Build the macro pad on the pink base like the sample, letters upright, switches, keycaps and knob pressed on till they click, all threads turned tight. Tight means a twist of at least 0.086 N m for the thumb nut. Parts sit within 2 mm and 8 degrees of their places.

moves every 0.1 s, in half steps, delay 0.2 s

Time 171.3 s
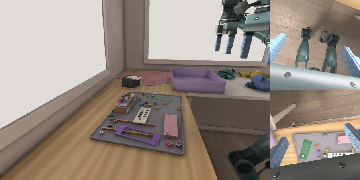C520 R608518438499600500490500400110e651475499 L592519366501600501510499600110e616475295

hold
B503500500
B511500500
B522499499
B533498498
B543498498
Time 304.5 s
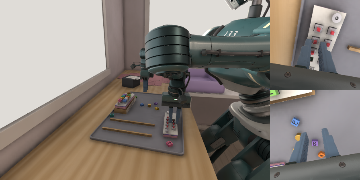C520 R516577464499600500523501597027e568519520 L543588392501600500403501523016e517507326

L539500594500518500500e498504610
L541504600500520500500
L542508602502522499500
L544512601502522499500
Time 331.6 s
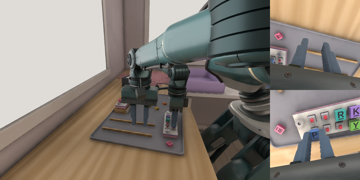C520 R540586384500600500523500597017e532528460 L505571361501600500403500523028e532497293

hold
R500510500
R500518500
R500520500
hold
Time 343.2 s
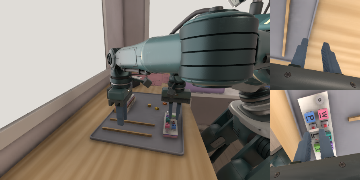C520 R542583391499600500403499524017e532522466 L490572365501600500477500403028e526505300

hold
R500500500
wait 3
R500502500
R500506500499500498500
R500510500
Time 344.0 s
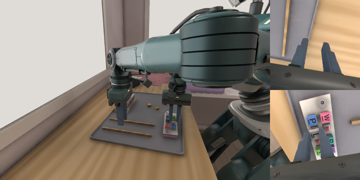C520 R542585390499600500403499523017e532523465 L490572365501600500477500403028e526505300

R500512500
R500508500
hold
hold
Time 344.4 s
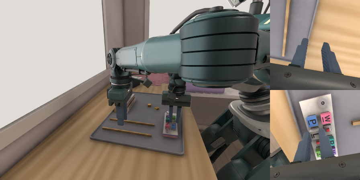C520 R542586390500600500403500523017e532524465 L490571365501600500477500403028e526505300

R500496500
R500486500
hold
R500500500
hold
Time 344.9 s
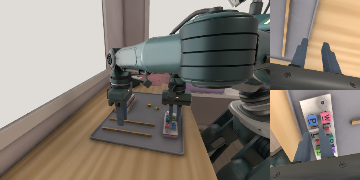C520 R542584390500600500403500523017e532523465 L490572365501600500477500403028e526505300

hold
hold
R500502500
R497504499501500502500
R497510499
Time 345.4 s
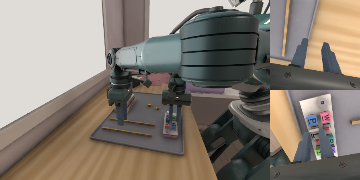C520 R542585390500600500403500523017e532523465 L490572365501600500477500403028e526505300

R500512500
hold
R502508499
hold
hold
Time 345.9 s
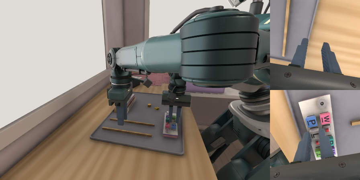C520 R542586390499600500403499523017e532524465 L490572365501600500477500403028e526505300

R502496499
R502488499
hold
R498498501
R498502501
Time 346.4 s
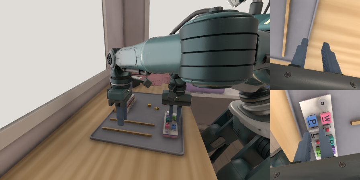C520 R542585390499600500403499523017e532523465 L490572365501600500477500403028e526505300

hold
hold
R500502500
R502502499502502499500
R503502501
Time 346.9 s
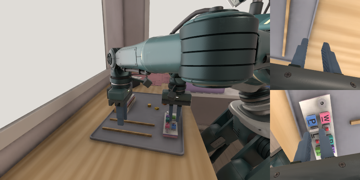C520 R542585390499600500403499523017e532523465 L490572365501600500477500403028e526505300

R500504500500500500500
R500510500
R500512500
hold
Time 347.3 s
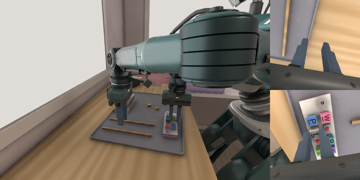C520 R542585390500600501403500524017e532524465 L490572365501600500477500403028e526505300

hold
R498504501
hold
hold
R500504500
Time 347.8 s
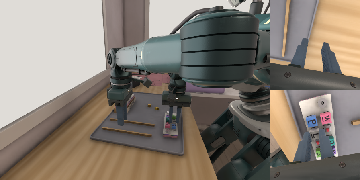C520 R542586390500600501403500524017e532524465 L490572365501600500477500403028e526505300

hold
hold
hold
R500510500
R500518500
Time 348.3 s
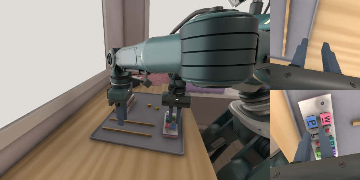C520 R542587390500600500403500524017e532524465 L490572365501600500477500403028e526505300

R500518500
hold
hold
hold
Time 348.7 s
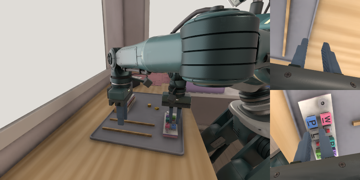C520 R542587390499600500403499524017e532525465 L490571365501600500477500403028e526505300

R500508500
R499502498500500500510
R499500498500500500503
R500498500
R500490500
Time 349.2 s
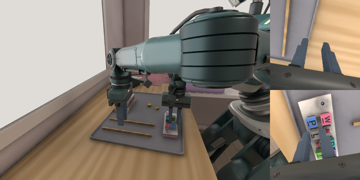C520 R542587390500600501403499524024e532525465 L490572365501600500477500403028e526505300

R500482504500498500500
R502486527500492500500
R503492554500484500508
R504498586500476500500e519478585
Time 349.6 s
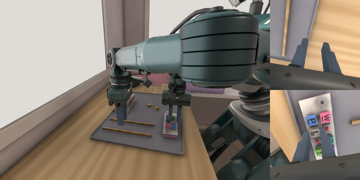C520 R542585391500600501402499522020e532523465 L490572365501600500477500403028e526505300

R505500607500470500500
R505502616500466500500
R505504616499466498500
R506506613499466498500
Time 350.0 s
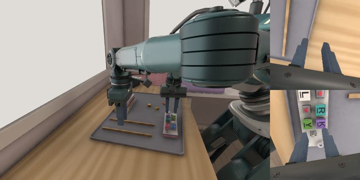C520 R543584412499600500400499503028e536519483 L490572365501600500477500403028e526505300

R506508615502466499500
R506510613503468501500
R505512611500468500500
R504512592500472500500e589482561
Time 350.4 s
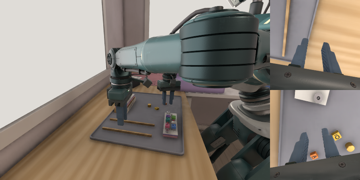C520 R544586437499600500403499477028e553515508 L490572365501600500477500403028e526505300

R504512569502480499500
R501508536502488499500
R500502511
hold
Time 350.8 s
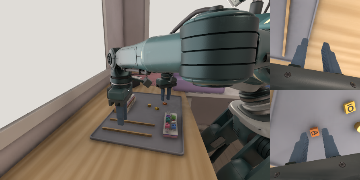C520 R545588456499600500409499460028e572512522 L490572365501600500477500403028e526505300

R500500500
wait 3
R499502503
hold
R500500500
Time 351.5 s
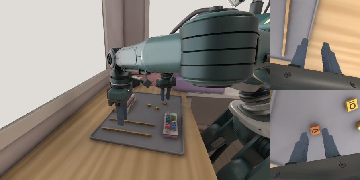C520 R545589456500600500409500459028e573512523 L490572365501600500477500403028e526505300

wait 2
R500518500500496500500
R500532500500492500500
R501526502
R500514500
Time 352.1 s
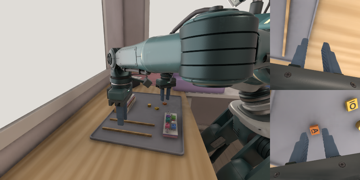C520 R544590456499600500409499458028e573513523 L490572365501600500477500403028e526505300

hold
hold
hold
R500500500500500500472
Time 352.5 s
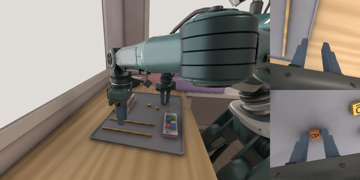C520 R545594456500600500410500456028e572515522 L490572365501600500477500403028e526505300

hold
hold
hold
hold
hold
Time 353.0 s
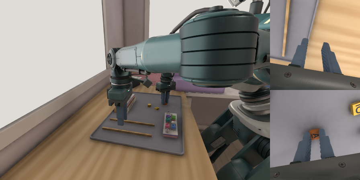C520 R545594456500600500410500456017e572515522 L490572365501600500477500403028e526505300

R500496500
R500492500
R500484487500504500500
R498478465500512500500
R498476437500522500500
R497476412500530500500e416502446
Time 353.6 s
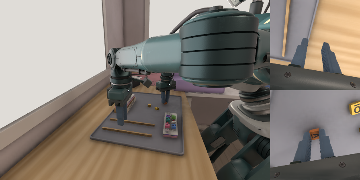C520 R545592455500600500410500457017e572514522 L490572365501600500477500403028e526505300

R498476398500534500500
R498474396500534500500
R500478396500536500500
R497486394498536501500
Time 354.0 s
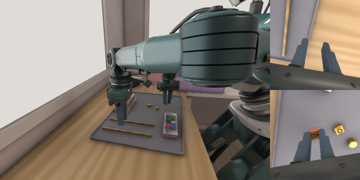C520 R544587437499600500403499476017e555515510 L490572365501600500477500403028e526505300

R495492395498536501500
R496496397500536500500e449514397
R499498406500532500500e461510406
R498500426498526501500e477512427
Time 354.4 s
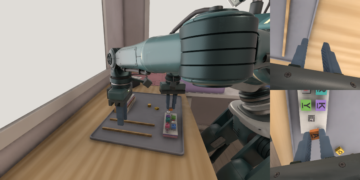C520 R544583414500600500400500503017e539519488 L490572365501600500477500403028e526505300

R500504453498516501500e488510457
R499512481
R499512498500502500500
R501506502
